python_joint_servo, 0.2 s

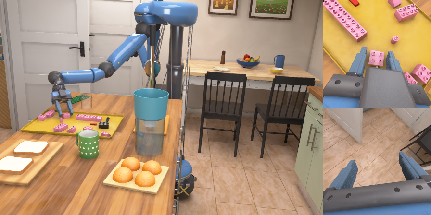R joints 55 -9 143 0 -87 152, 311 -540 100, 43 -60 -67, -54 -77 34, 94. L joints 47 45 49 -47 -87 81, 385 789 28, -46 58 -67, 78 63 1, 46. Torso joints 664. Base. Camera -237 2289 599, 8 -95 -32, -99 -10 5
right.servo_j([0.952, -0.151, 2.502, 0.001, -1.521, 2.661])
right.gripper.move(0.094)
left.servo_j([0.827, 0.789, 0.863, -0.827, -1.512, 1.419])
left.gripper.move(0.046)
torso.move(0.664)
base.move(0.000, 0.000, 0.000)

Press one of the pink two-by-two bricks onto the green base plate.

left.servo_j([0.827, 0.790, 0.858, -0.828, -1.510, 1.421])
left.gripper.move(0.006)
